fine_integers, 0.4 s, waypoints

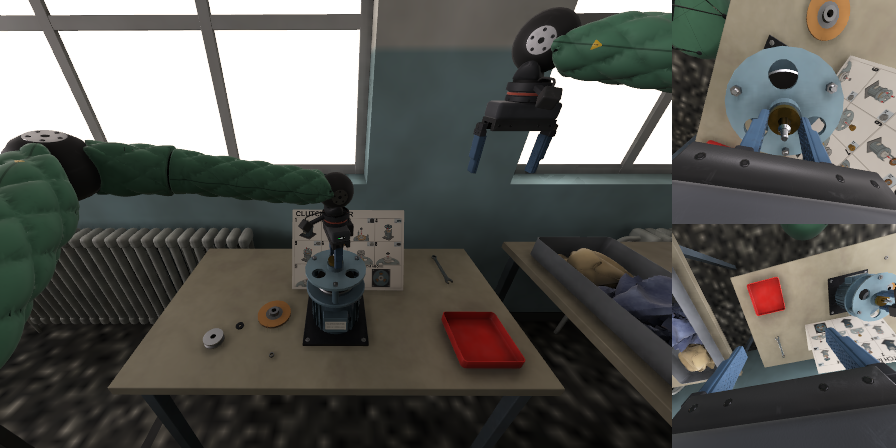R 663 -345 541, 0 0 -100, 0 100 0, 110. L 722 -2 255, 0 0 -100, 97 26 0, 41. Base. Head 0 30. Camera 154 -3 705, 86 0 -51, 0 -100 0
66313,-34512,54098,-2,-31395,-10,11000,72191,-163,25524,19126,24910,-6,4150,0,0,0,7,5251

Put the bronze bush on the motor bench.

66277,-34510,54125,-1,-31396,8,11000,72240,550,33395,18910,25080,15,3157,-3,1,1,-16,5262
